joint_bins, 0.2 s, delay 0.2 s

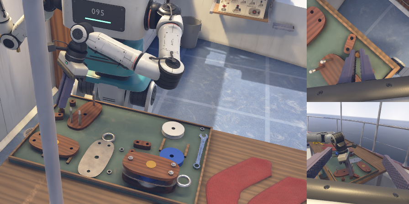R joints -4 40 80 138 -45 89 -6, 252 -279 332, 60 80 -7, 79 -60 -7, 128. L joints 78 18 -75 115 -112 93 53, 406 -31 56, 26 -22 -94, -65 -76 0, 11. Torso joints 298. Base. Camera 1278 471 770, -80 -17 -58, -26 96 8

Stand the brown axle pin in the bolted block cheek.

128 128 128 128 128 128 128 255 134 127 134 129 136 134 130 13 128 128 128 128
